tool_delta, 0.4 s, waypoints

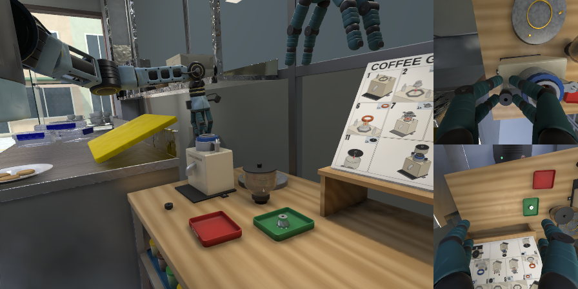R 175 -65 400, 0 100 0, -36 0 93, 112, tips 19 -66 131, 19 66 131, -19 66 131, -19 -66 131. L -59 117 928, 7 100 3, 41 0 -91, 9, tips 19 12 129, 19 -12 129, -19 -18 130, -19 18 131. Base. Camera 324, -1 18 98, 100 6 0

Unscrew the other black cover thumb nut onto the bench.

R500500500500500500500 L492485499509501391509t500505502i500496502m500501501r500497500 B500500500
